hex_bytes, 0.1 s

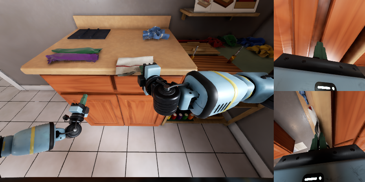R 24 245 350, -27 18 95, 0 98 -18, 4. L -333 464 363, 1 -14 99, -2 -99 -14, 0. Base. Head 0 49. Camera 1157, 0 75 66, 100 0 0

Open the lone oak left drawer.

800800800800800800F1B8087F57FD7E8818807FFF800800800800800
